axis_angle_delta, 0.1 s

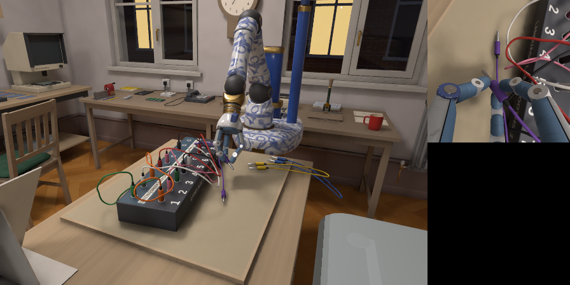R 596 -5 96, 54 5 -84, -9 -99 -12, 15, tips 0 -23 148, 11 3 144, -12 3 146. Base. Camera 1405 236 478, -88 -31 -36, -33 94 1

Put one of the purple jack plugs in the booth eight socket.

position: -0.1 -0.1 0.9; rotation: -0.24 0.05 0.97 1.4; gripper: 0.0; thumb: 0.0 0.4 -0.2; index: -1.7 -0.6 -1.1; middle: 1.7 -0.4 -0.9
base: 0.0 0.0 0.0
